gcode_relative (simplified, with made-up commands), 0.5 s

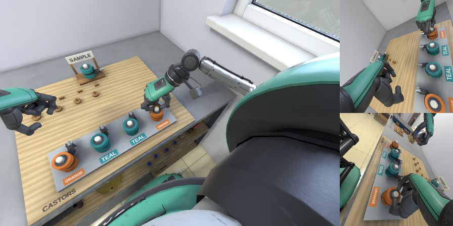R 367 -196 74, 1 1 -100, 33 94 1, 13, tips 18 27 106, 18 66 108, 7 44 74, -10 40 66, -22 39 60. L 447 109 155, 0 0 -100, -64 77 0, 15, tips 17 -25 106, 17 -68 107, 6 -43 74, -10 -40 66, -21 -39 60. Base. Camera 116 -44 498, 41 -36 -84, -57 -82 8

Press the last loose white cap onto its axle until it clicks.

T1 G91 G1 X-0.1 Y-0.3 Z-1.4 A0.0 B0.0 C0.0 S5.7
T1 M100 (thumb) 0.0 4.8 0.0
T1 M100 (index) 0.0 -4.9 0.0
T2 G91 G1 X0.0 Y0.0 Z0.0 A0.0 B0.0 C0.0 S15.9
